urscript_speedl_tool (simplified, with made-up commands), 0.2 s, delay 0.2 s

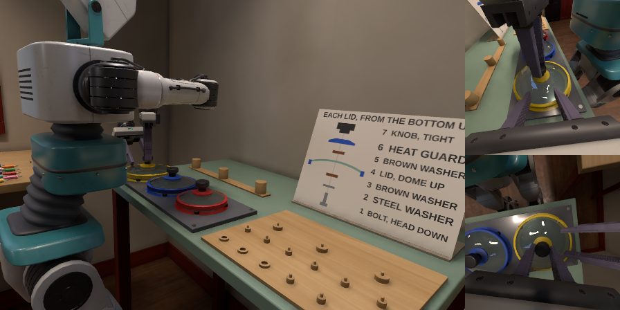R -308 232 1079, 1 100 0, -36 1 93, 38. L -353 263 1135, 49 64 -60, -78 0 -63, 60. Base. Camera 308, 1 19 98, 100 -4 0

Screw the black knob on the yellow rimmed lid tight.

right: speedl(in_tool([0.001, -0.002, 0.001, -0.02, 0.02, 2.04]), a=5)
right: rq_move(199)
left: speedl(in_tool([0.000, 0.000, 0.000, 0.00, 0.00, 0.00]), a=5)
left: rq_move(136)
set_base([0.000, 0.000, 0.00])
